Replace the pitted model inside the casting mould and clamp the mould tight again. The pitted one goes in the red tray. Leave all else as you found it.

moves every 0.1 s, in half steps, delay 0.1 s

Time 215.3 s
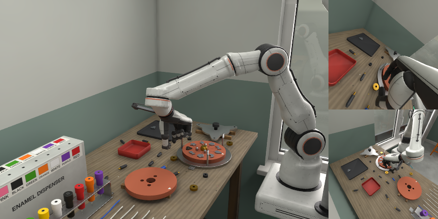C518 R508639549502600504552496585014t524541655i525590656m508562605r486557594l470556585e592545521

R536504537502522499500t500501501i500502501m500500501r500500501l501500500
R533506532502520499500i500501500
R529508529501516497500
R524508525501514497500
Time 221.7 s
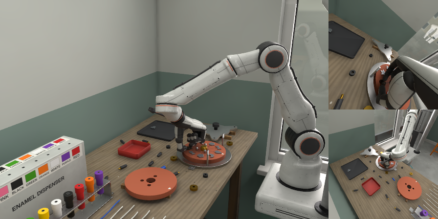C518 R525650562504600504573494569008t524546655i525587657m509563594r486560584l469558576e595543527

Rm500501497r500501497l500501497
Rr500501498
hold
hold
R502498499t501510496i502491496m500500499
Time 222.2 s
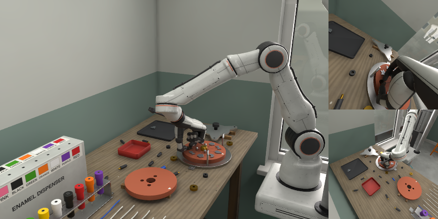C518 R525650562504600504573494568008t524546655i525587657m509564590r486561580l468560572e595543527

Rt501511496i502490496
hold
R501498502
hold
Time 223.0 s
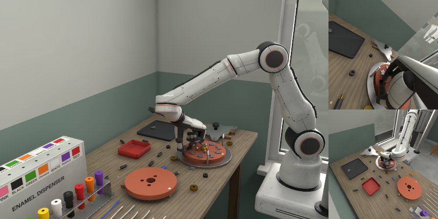C518 R525650562504600504573494569008t524546655i525587657m509564589r486561580l468560572e595543527

R503498501500496500500
R503496501500490500500
R503496501500488500500
R503494501500490500500
R503494501500494500500
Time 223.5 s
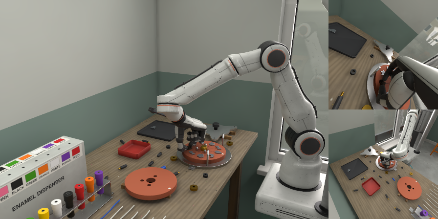C518 R525650562504600504569494573007t524546655i525586657m509564589r486561580l468560572e596543526

R503492501t501510495
R501488502
R501482502
R501474502
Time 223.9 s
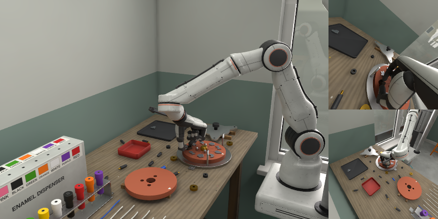C518 R525648562504600505567494574007t524547655i525586657m509564589r486561580l468560572e597542526

R498466501501498502500
R492458502500496500500
R481454504500490500500
R465458507501482502500t502511495i502489494
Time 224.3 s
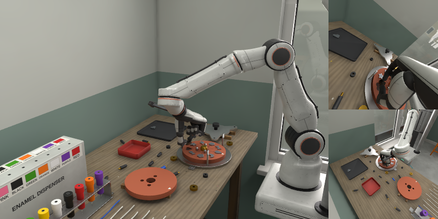C518 R524640563504600505565494576007t524547655i525587657m509564589r486561580l468560572e600541526

R448466510503476501500r500501499
R437478511503470501500t502512494i502488493
R429490514504466502500t502515493i503486492
R429500514502466503500t502517492i503484491
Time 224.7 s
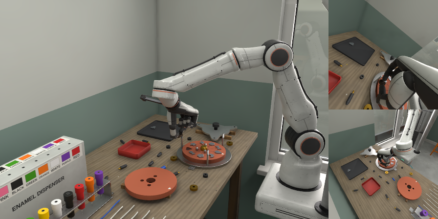C518 R512634565503600507549493587007t524546655i525586657m509564589r486561579l468560572e596543525

R429504514503464505500t502519491i503482491
R429508514503464505500t503521489i503480489
R429512514503466505500t503522488i504479488
R430514515501466506500t503522489
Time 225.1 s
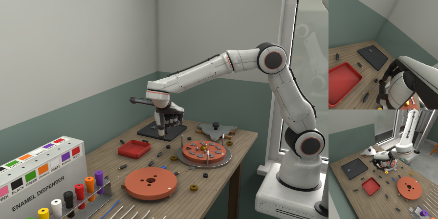C518 R497635568500600509528492596007t524546655i525586657m509564589r486561579l468560572e592544525

R431516513501466506500
R431518513501466506500
R435520512501468506500
R441518514501470506500
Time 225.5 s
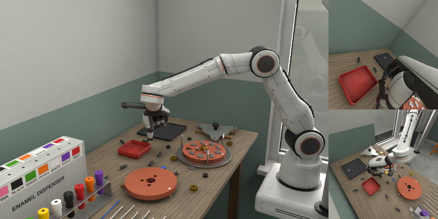C518 R480639571496600509500491600007t524547655i528586657m509564589r486561579l468560572e585548527

R449518511501474506500
R458514508501478506500
R466512506501482506500
R477508504500488504500
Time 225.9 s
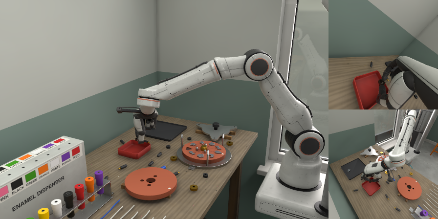C518 R469643573493599509482490598007t524547655i528586657m509564589r486561579l468560572e582551528

R486504504499492503500
R495502503
Rt504522489
R503498501499500503500
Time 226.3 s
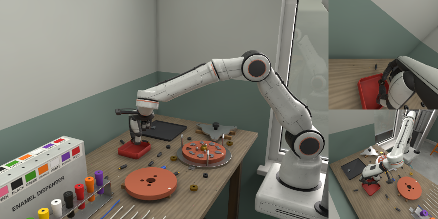C518 R466645574491599509478490597007t524547655i528586657m509564589r486561579l468560572e581551529

hold
hold
hold
R499522498
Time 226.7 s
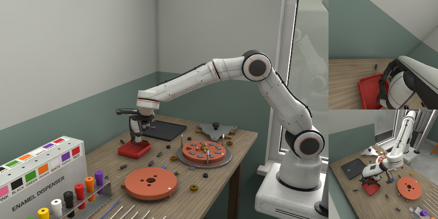C518 R465644574490599508478490597007t524547655i528586657m509564589r486561579l468560572e582551529

R496546498500498500500
R496552498
R500538500
R503520501t505523489
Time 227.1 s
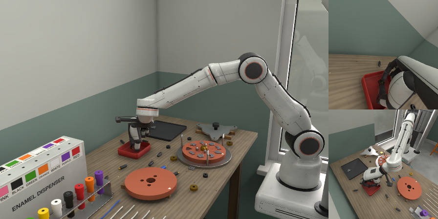C518 R464653573491599508477490597007t524547655i528586657m509564589r486561579l468560572e579553529

hold
hold
Rt504517492i501483491
Rt501506497i499494497
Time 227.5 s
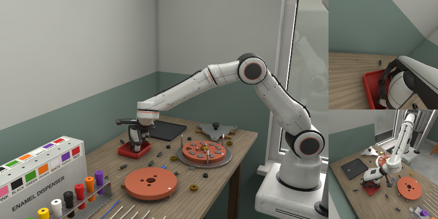C518 R464655573490599508477490597007t524547655i529586657m509564589r486561579l468560572e578554529

Rt500499500i500501500
Rt500498500
Rt500497500i501502500
Rt500497500i500503500
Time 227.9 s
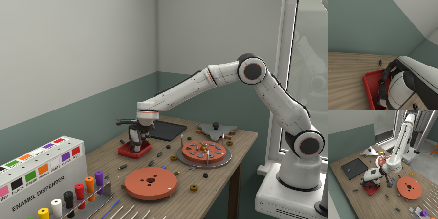C518 R464655573490599508477490597008t524546655i529587657m509564589r486561579l468560572e578554529

Rt500496500i498505500m500499507r500499502l500499502
Ri497503500m500497510r500497509l501497507
Rm500497511r500498506l501498505
Ri498500499m500500509r500498509l501498508
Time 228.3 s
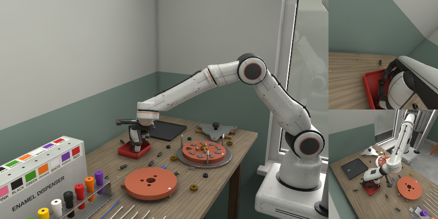C518 R464655573490599508477490597013t524542655i526592657m509561597r486559584l469557576e578554529

Rm500501506r500499507l501499506
Rm500501504
hold
Rr500499502l501500501
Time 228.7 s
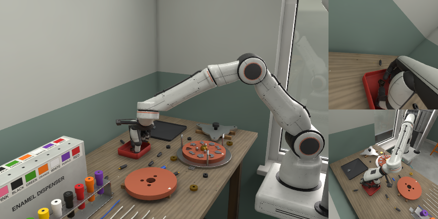C518 R464655573490599508477490597014t524541655i525592656m509562605r486557594l470556584e578554529

hold
Rm500500501
Rl500500501
R503494501t500499500i499502500
R503478501
R503460505500496500500
R509458520500484500500
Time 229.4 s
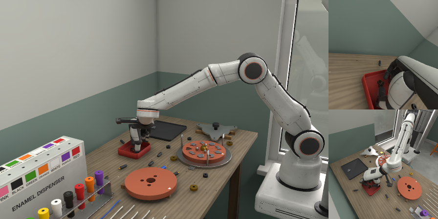C518 R465651574490599508476490596016t524540655i524593656m509562606r486557594l470556585e580553529

R518472538500470500500
R525484559499454498500
R530488571498444497500
R527492565499448498500
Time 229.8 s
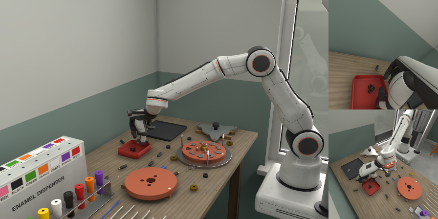C518 R469647585491599505447491584016t524540655i524594656m509562606r486557594l470556585e590547534

R523494551498458501500
R521498543498464501500
R519496544500466500500
R515498538500472500500
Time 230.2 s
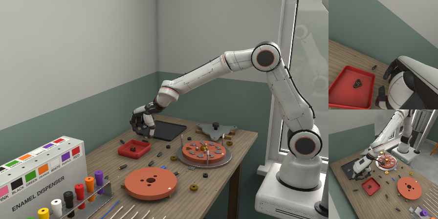C518 R473647595491600502425492565016t524540655i524594656m509562606r486557594l470556585e595545540

R515498533500476500500
R514498531500476500500
R514498531500476500500
R514500531498474501500
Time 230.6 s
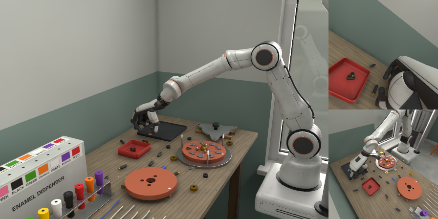C518 R476647602491600501414492550016t524540655i524594656m509562606r486557594l470556585e596545544

R514500531498474501500
R515498533500472500500
R514498531500472500500
R515498533500472500500
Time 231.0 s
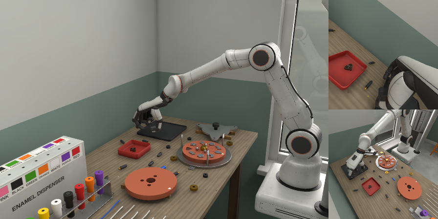C518 R478647609492600499405492531016t524540655i524594656m509562606r486557594l470556585e596547550

R517502541500466500500
R521500552501458502500
R524502560501452502500
R528502567502444499500
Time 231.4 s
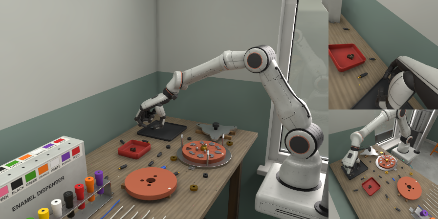C518 R482647619492600499400492502016t524540655i524594656m509562606r486557594l470556585e593552560

R531504572502440499500
R530506571500444500500
R526506564499450498500
R520506546501462497500
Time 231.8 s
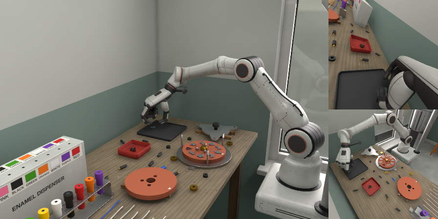C518 R488648634493600497408493461016t524540655i524594656m509562606r486557594l470556585e587568577

R515504530501476497500
R510502513499488498500
hold
hold
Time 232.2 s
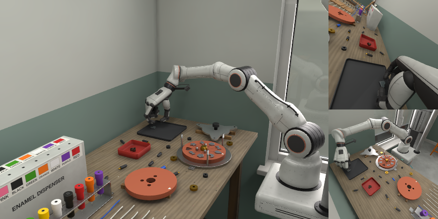C518 R490649638494600496413493450016t524540655i524594656m509562606r486557594l470556585e585576582

hold
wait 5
R499498498
hold
R501498497
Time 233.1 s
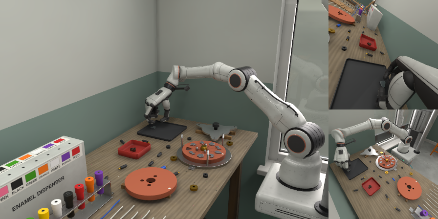C518 R490649638495600496413494451016t524540655i524594656m509562606r486557594l470556585e585577582

hold
hold
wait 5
R485512502499500505500
R468528505496498509500
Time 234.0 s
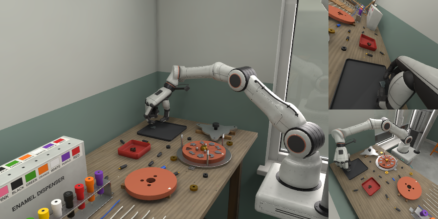C518 R490649638495600496413494451016t524540655i524594656m509562606r486557594l470556585e585576582

R474540504495498507500
R489538502
R498520501500500504500
hold
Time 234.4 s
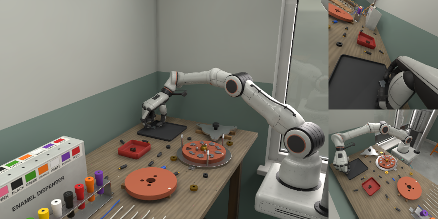C518 R484657639490599494414488450016t524540654i524594656m509562606r486557594l470556585e582584585

hold
R501504497
Rt499499501
hold
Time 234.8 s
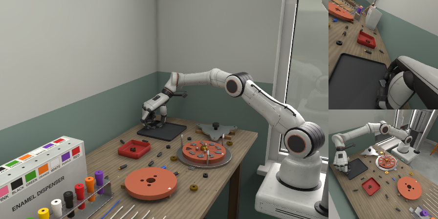C518 R484657639489599494414488450016t525541654i524594656m509562606r486557594l470556585e583583585

R501502497500500500500
R501500497503500494500t499499501
R501496497506500490500
hold
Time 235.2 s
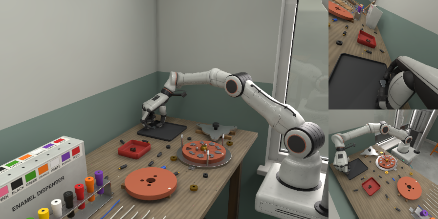C518 R484657639494600496414493450016t524540655i524594656m509562606r486557594l470556585e582584584

hold
R502496499500500500500
hold
hold
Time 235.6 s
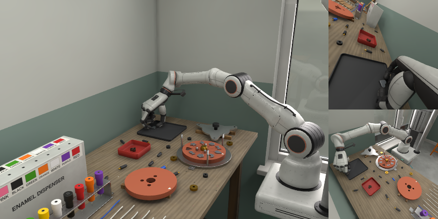C518 R484656639494600497414494450017t524540655i524594656m509562606r486557594l470556585e581584584

Rt500503500i500497500
Rt501505500i501495500
hold
Rt500503500i500495500
Rt500498500i500499500
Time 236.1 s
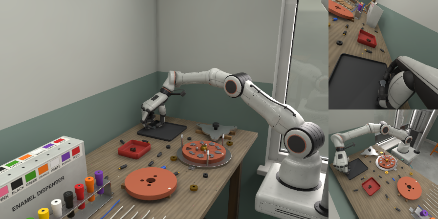C518 R484656639494600497414494450011t525544655i525590657m509562606r486557594l470556585e581584584

Rt500503497i501495497m500500498r500501498l500500498
Rt501509495i502490495m500499495r500500496l501500496
Rt501514494i502487494r500500496
Rt501511496i501490496m500500495r500500496l501501496
Rt501508497i501492497m500500495r500500496l501501496
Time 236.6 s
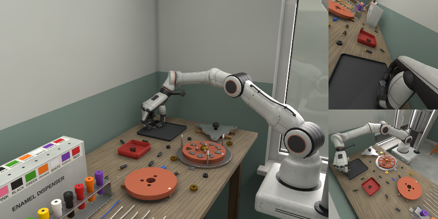C518 R484656639494600497414493450009t524544654i525588656m509561601r486557590l470556581e581584584

Rt501506498i501494498r500500496
Rm500500496r500501496l500501497
Rm500500496r499501496l500501497
Rm500500496r499501496l500501497
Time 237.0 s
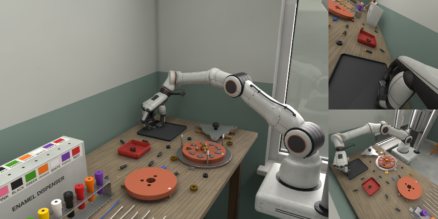C518 R484656639494600497414493450010t524544654i525588656m509561596r486557585l470557577e581584584

Rm500500496r499501496l500501497
hold
R502498499m500502498r500502498l500501498
hold
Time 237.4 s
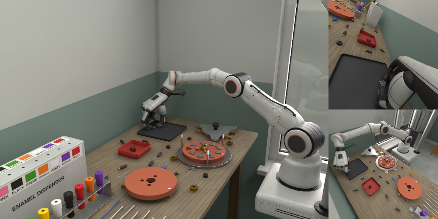C518 R484656639494600497414494450010t524544654i525588656m509562591r486559581l469559573e581584584

hold
R502496499m500502499r499502499
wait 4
R501496497
hold
hold
R502496499
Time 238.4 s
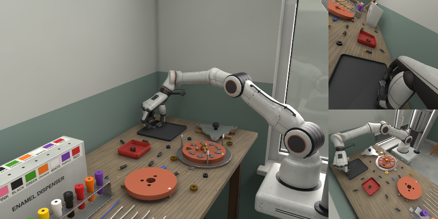C518 R484656638494600497414494450011t524543654i525588656m509564589r485561580l469559573e581584584

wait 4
Rt501509497i501492497
Rt501510496i502491496r500501499
Rt501511496i502490496
R502496499
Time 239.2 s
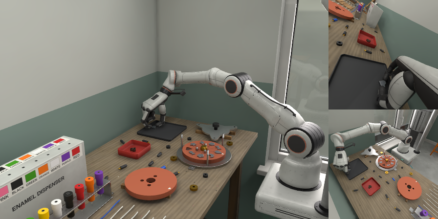C518 R484656639494600497414494450011t524544655i525588656m509564589r485561580l469559572e582584584

hold
hold
hold
R502492499
R502486499
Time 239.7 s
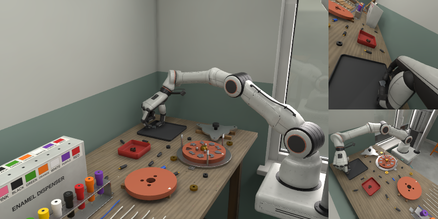C518 R485655639494600497414494450011t524544655i525588656m509564589r486561580l469559572e582584584

R505480497500498500500
R511476491500492500500
R523478484500480500500
R535486477500470500500t502512495i502489495
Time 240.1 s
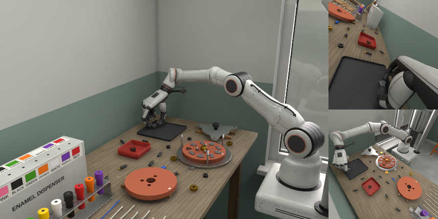C518 R486651638494600497416493446011t524544655i525588657m509564589r486561580l469559572e582582584

R542494473500466500500t502514494i502487494
R545498469499464498500t502517493i502485493
R545500469499462498500t502519492i503483492
R546504468499460498500t502521490i504481490
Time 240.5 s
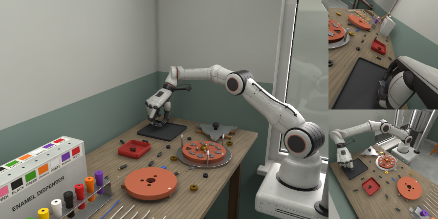C518 R493650633495600497430494429011t525544655i525588656m509564589r486561580l469559572e583581584

R546506468498462497500t502523489i504479488
R545510469498464497500
R537512476498470497500
R528512481496476498500
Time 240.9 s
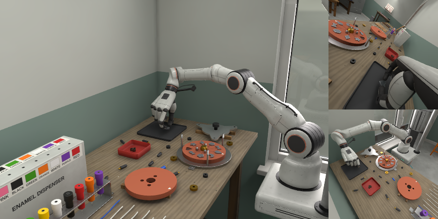C518 R503652626496600496453494412011t524544655i525588657m509564589r486561580l469559572e583579583

R516508488
R506502494498496497500
Rt503521490i504480490m500500499
Rt502517492i503484492m500500498r500501498l500501499
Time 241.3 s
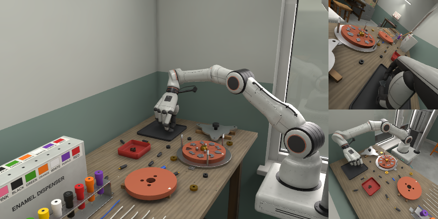C518 R506654624497600494463494407011t524544655i525588657m509564589r486561580l469559572e583580583

Rt502512495i502488495m500500497l500501498
Rt501510495i502490495m500500499l500500499
R503500498
Rm500500502r500500501l501499501
